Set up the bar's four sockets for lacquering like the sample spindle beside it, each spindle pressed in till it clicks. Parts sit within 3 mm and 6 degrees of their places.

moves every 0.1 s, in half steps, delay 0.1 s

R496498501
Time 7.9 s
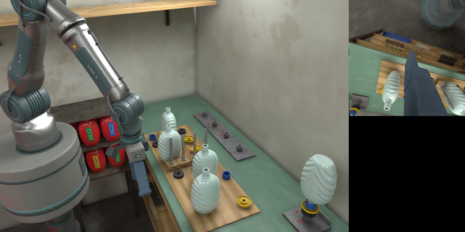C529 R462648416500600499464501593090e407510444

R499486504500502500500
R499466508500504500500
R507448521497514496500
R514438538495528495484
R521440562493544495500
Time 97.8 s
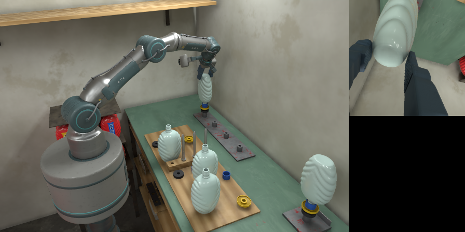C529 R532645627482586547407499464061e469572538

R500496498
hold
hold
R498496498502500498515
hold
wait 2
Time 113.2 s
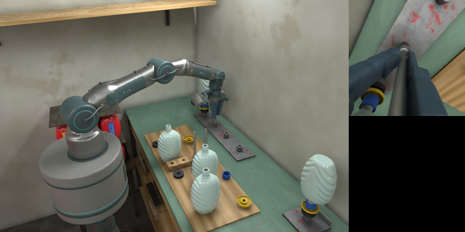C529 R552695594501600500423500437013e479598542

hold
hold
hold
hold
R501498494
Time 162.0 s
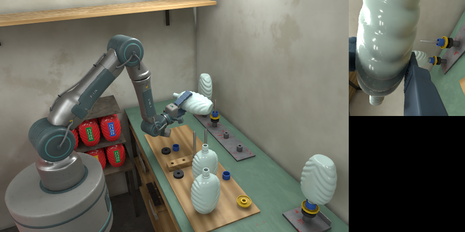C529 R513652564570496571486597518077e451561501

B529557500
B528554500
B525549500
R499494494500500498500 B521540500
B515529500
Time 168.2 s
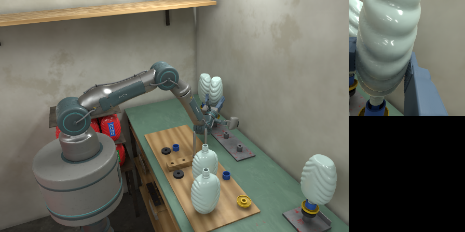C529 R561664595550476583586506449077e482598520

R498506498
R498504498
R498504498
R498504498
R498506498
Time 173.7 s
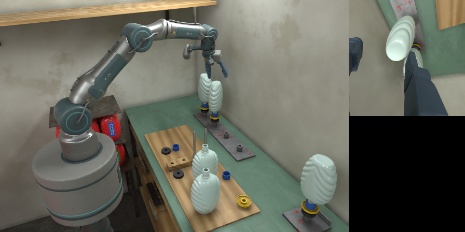C529 R544632595510597524405502531074e459559526

R492514515
R496504503
hold
hold
hold
hold
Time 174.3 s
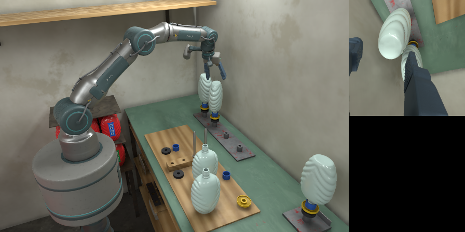C529 R543634598509597524405500532074e459561527

hold
R499496494
hold
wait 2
R498510502500502502500
R501526508500504502500
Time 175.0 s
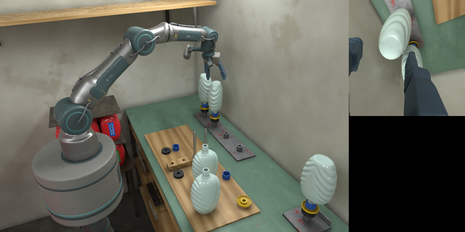C529 R543635597509597524406500533074e460561527

R504540512500506500500
R503542510
R501536506
R501526504502500500460
R502514500500500500460
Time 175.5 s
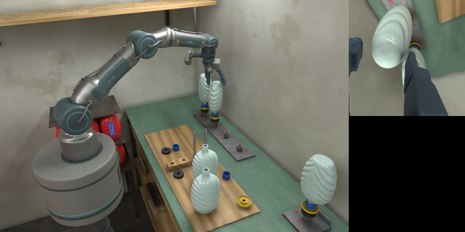C529 R545645600509597524406500535074e462566530

R506502497500500500460
R501498496500500500460
R501498496500500500490
R499498496500500500490
R499498496500500498490
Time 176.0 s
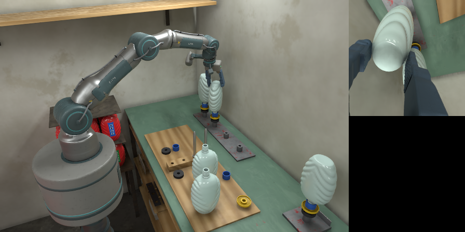C529 R545646600508597524406499535061e463567530

hold
R499498496500500498500
hold
hold
hold
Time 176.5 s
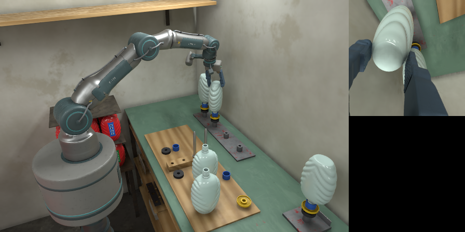C529 R545645600508597524406499535061e463567530

R497498496500492498500
R497498494500484498500
R497498490500476498500
R496498488502472498500
R494498487502468498500
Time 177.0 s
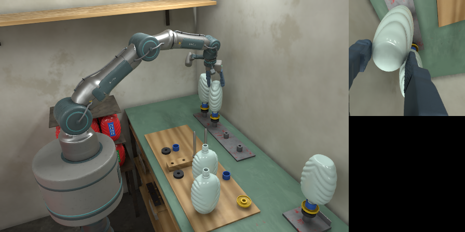C529 R545646599504597526402499520061e464568529

R496498486500466498500
R496498488500466498500
R496498488500468498500
R496498488500468498500
R498496488500466498500
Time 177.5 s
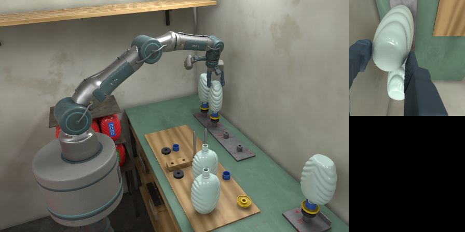C529 R544646597497597526400499490061e466571528

R500496488502468498500
R500496488502470498500
R499496490502474498500
R499496492500480498500
hold
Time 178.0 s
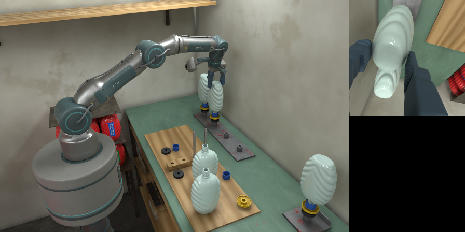C529 R544646594490597524406498466061e469576528

R497496496502498498500
hold
hold
hold
hold
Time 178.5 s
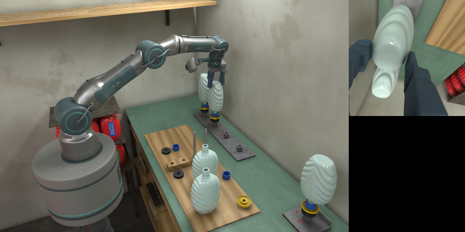C529 R544646594490596524406499465061e469576528

hold
R498496498
hold
hold
R500496498502498498514
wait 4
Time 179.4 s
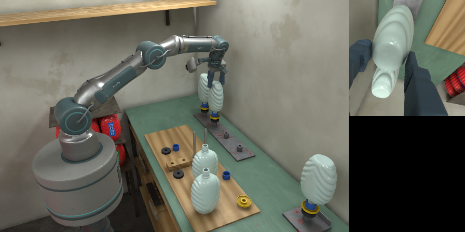C529 R544646594489597524407499464061e470576529

hold
hold
hold
R495496497
R493494495
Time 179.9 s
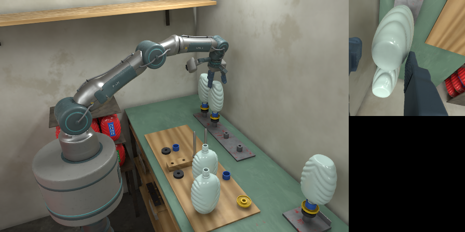C529 R544645594490596525407500464075e469575528

R493490493
R495486493
R497470490
R500450486
R503434477
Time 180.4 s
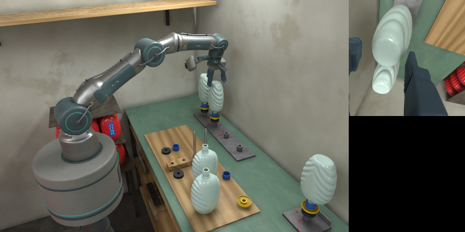C529 R544638593491596525407500464075e468573527

R500430470498502502500
R492436457497504505500
R482450442495506505500
R473470421495508505482
R466490404493512505500
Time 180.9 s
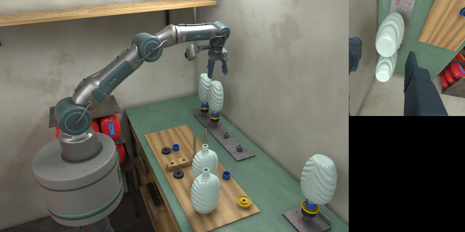C529 R541626581489597522405496468075e465562520

R467512394492516503463
R469530393492516501500
R473544397492516499485
R478552400492516497500
R480558402491516495500
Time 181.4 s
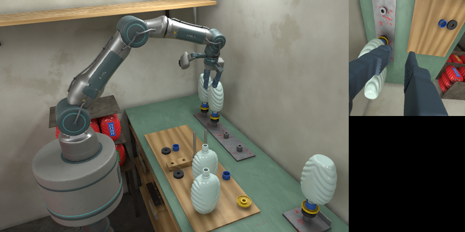C529 R534635555491598518402494482028e455545507

R482560404491514495500
R483564406493514495500
R485568409493512493500
R486570413493510493500
R489570421493510495500
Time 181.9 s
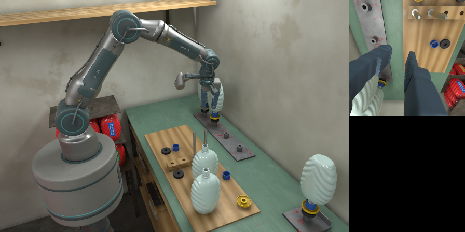C529 R530652531498599513400499494029e451540498

R491562435495508497500
R494548454
R494528475498502498500
R497512490
hold
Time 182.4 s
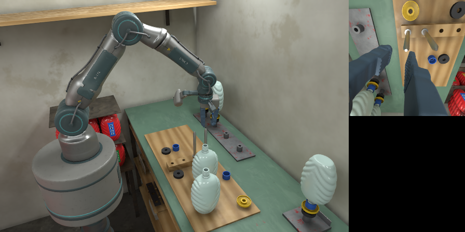C529 R529664520501599511400501498029e454541495

hold
hold
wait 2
R498498502
hold
hold
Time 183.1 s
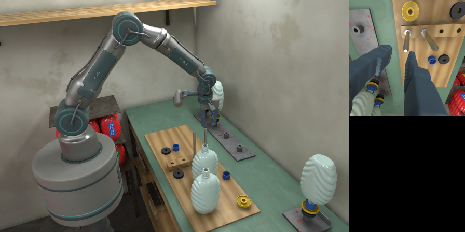C529 R529664521501599511400501498029e454542495

hold
R493514497
R491536493498500502500
R491560493
R497574496
R498582498
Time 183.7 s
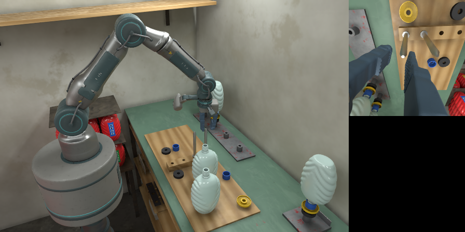C529 R528675520499599510400499498029e459546497

R498580498
R496568499500500498500
R496552501
R498536500
R500526500500500500472
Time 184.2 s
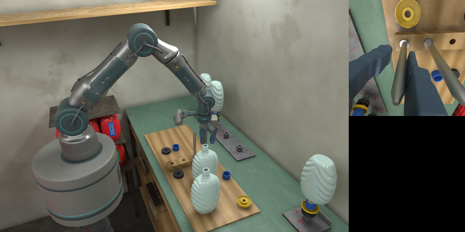C529 R528691520500599510400500497029e467555498

R500514500
R502504500
hold
hold
hold
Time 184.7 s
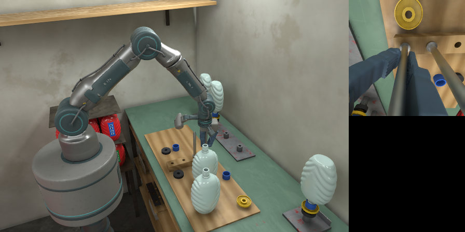C529 R528694520499599510400500497013e468556499

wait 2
R498478500
R498458500
R498442500
R496438501
R503430506
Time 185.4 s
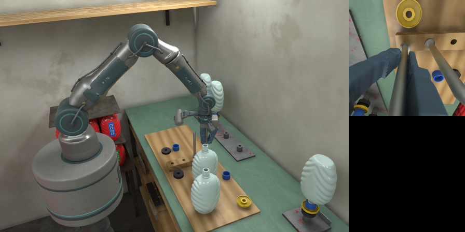C529 R529686520500599510400500497013e464551498

R510426515502498498500
R523426531502494498500
R535430550502490498500
R548448570500486500500
R555466585500484500500
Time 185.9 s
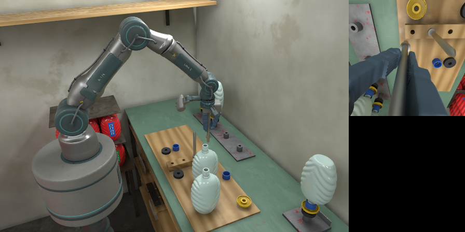C529 R535669527500599511400501493013e460548500

R558490595500482502500
R560506596500482502500
R562526592500484502500
R563538588500486500500
R560548580502490498500
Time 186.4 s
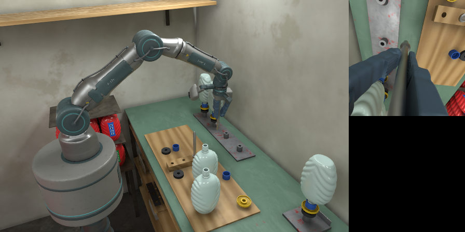C529 R551670551495599509403497478013e473570514

R555550571503492495500
R540546553
R525534533501498496500
R512518514
hold
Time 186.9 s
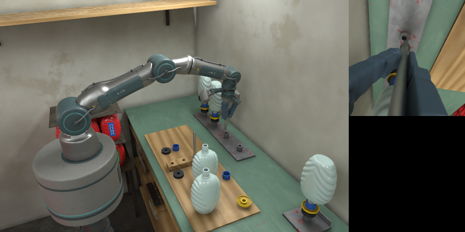C529 R562682565496600509404499473013e480591521

hold
hold
hold
hold
hold
R495496497
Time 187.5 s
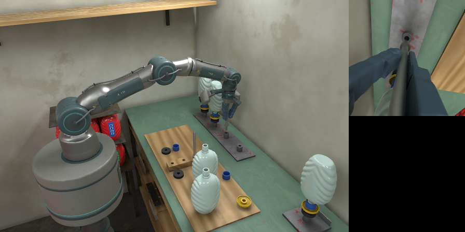C529 R562682566497600509404500473013e480591521

hold
R497496496
hold
hold
R499500494502500500500
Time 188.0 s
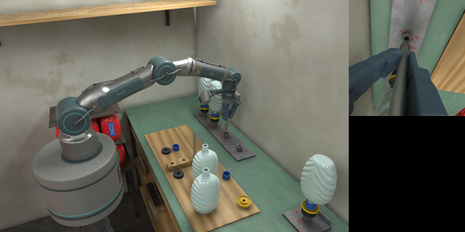C529 R562682565497600509404500473013e480591521

R501502490
R500506488502500500500
R499508492502500500500
hold
hold
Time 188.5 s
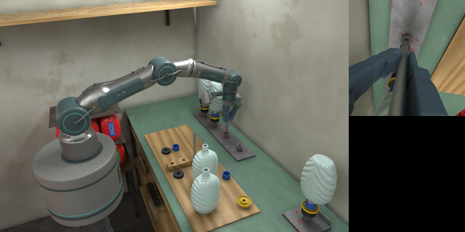C529 R563685564497599511404500473013e481592520

hold
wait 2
R496498499
R496500499
R496504499
R496506499
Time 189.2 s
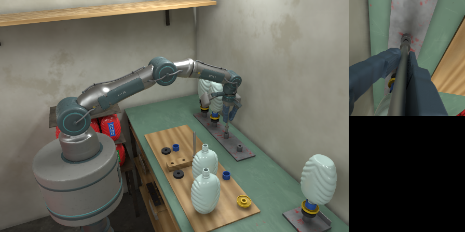C529 R563686564497599511404500473013e481592520

R496508499
R498506498
R498508498
R498508498
R498508498
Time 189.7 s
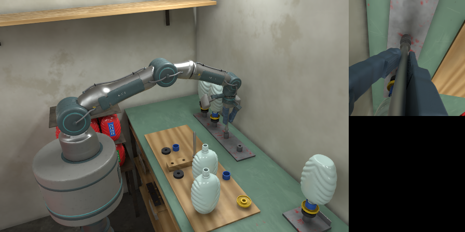C529 R563688564497599511404500473013e481593520

R498508498
R498508498
R498508498
R498506498
R495508497
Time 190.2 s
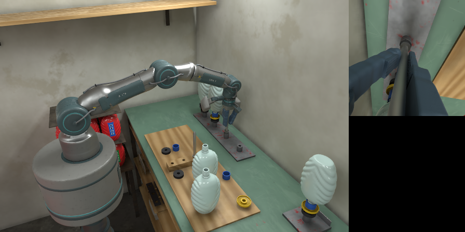C529 R563692564497599511404500473013e482595520

R497508496
R498508498
R498508498
R498508498
R497514496
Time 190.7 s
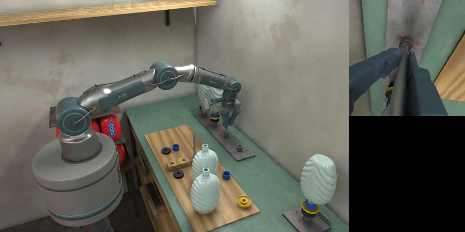C529 R563693564497599511404500473013e482597520

R497518496
R497522496
R497528496
R497532496
R497536496
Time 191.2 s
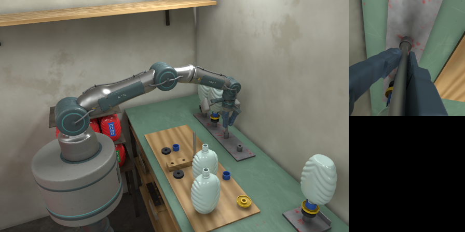C529 R562694564498599511404501473013e482598521

R499540496
R499544496
R499544496
R500498500
R500498498
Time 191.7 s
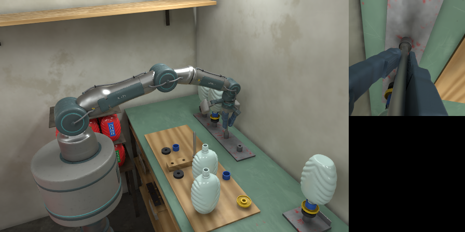C529 R562695564497599511404501473013e482599520

hold
hold
hold
hold
R499496496
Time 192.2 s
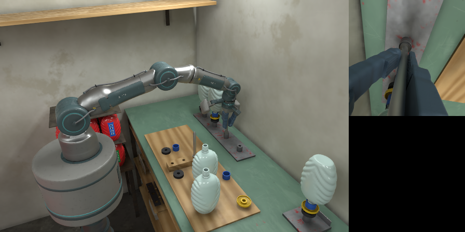C529 R562695564497599511404500473013e482597520

R499492496
hold
hold
hold
R497496496500500500500
hold
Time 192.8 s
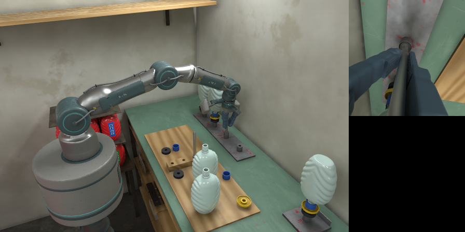C529 R562695564497599511404500473013e482597520

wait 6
R498496498500500500515
hold
hold
hold
hold
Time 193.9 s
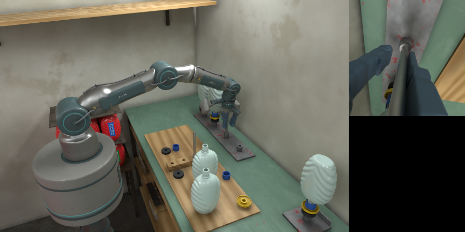C529 R562695564497599511404500473028e482597520

hold
R497496496
R497492494500500500500
R495488493
R497482490
R498472486
R503454475
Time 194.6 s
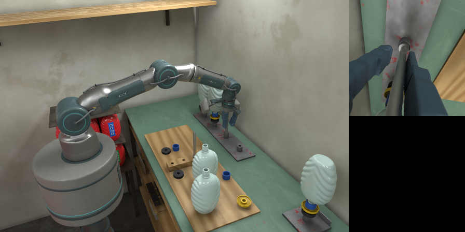C529 R562691562497599511404500473028e482594519

R501440464500500502500
R488438457499500504500
R467446454497496507505
R441458452497488508500
R418470451498480512519
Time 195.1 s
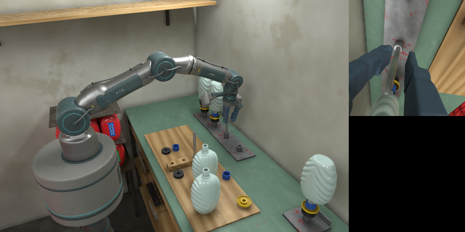C529 R557678552493599510405496469029e478579513

R398488454498472514500
R387502459500462514513
R384514466502456512500
R383520470504452512503
R383526472506448513500
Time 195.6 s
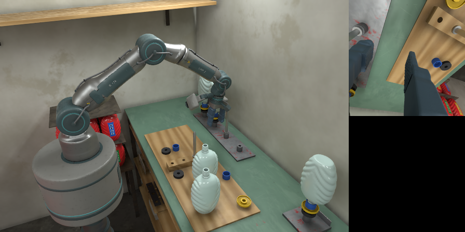C529 R533679543481598507419488443062e469561510

R385528472506446513500
R387532472508444513500
R387534472510446513500
R389536469512448514500
R391536469512450514500
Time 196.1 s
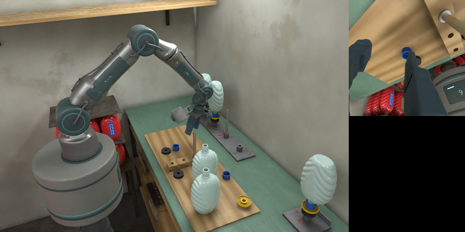C529 R503687536468595502456487411062e464555510

R395538471510456513500
R405540473510464511500
R430534480507478507500
R456526486503490504500
R479514495500496500500
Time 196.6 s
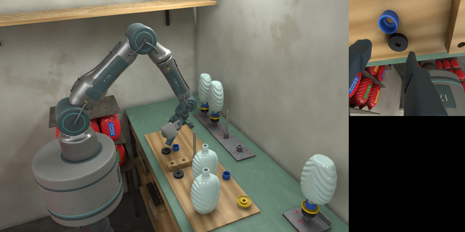C529 R481697530460591498487493401062e463555512

R492504497
hold
hold
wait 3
R500498502
hold
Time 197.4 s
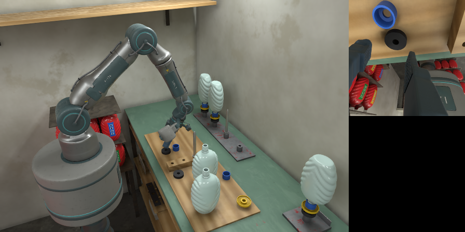C529 R479699530460591498488492401062e463556512

hold
R498496498
hold
R494508499
R488526500
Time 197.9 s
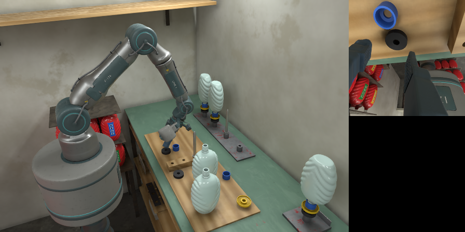C529 R479699530460592498488492401062e463556512

R482540499502502498500
R478546499
R479540497
R484530498500498500460
R490518499500500500460
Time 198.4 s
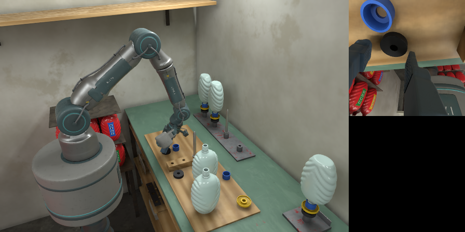C529 R475709530460592499487493401062e467562515

R494506503500500500460
R498500502
R500498500500500500460
R500498498500500500490
R500498498500500500490
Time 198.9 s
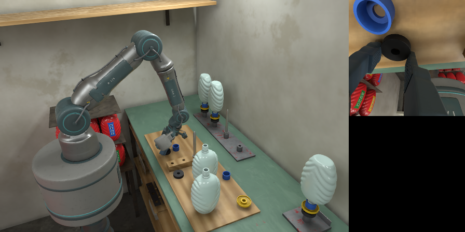C529 R474711530460592499488493401045e467563516

R498498500500500500490
hold
hold
hold
R500476498
R502454500
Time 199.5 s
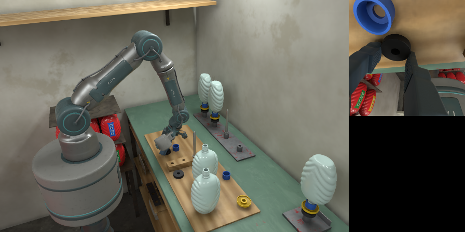C529 R474710531460592499488493401045e467562516

R513436504501502496500
R528428510503504492500
R553424519505508489500
R573424528506514485500
R586426534506520485500
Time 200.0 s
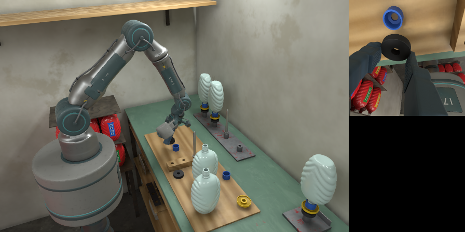C529 R485692534468595503481497402045e458550511

R590428536506526485500
R590430536507532489500
R590432536507536491500
R590434538505540495500
R590434540506542499500
